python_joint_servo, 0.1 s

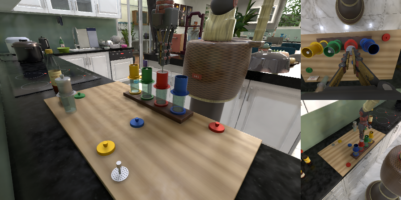R joints -1 6 37 103 0 33 -1, 505 10 233, -1 0 -100, -3 100 0, 8. Torso joints 419. Camera 952 423 341, -61 -66 -43, -74 67 1
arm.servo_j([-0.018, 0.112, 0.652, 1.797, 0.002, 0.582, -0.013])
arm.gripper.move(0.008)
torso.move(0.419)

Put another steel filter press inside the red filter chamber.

arm.servo_j([-0.016, 0.120, 0.656, 1.794, 0.003, 0.573, -0.014])
arm.gripper.move(0.000)
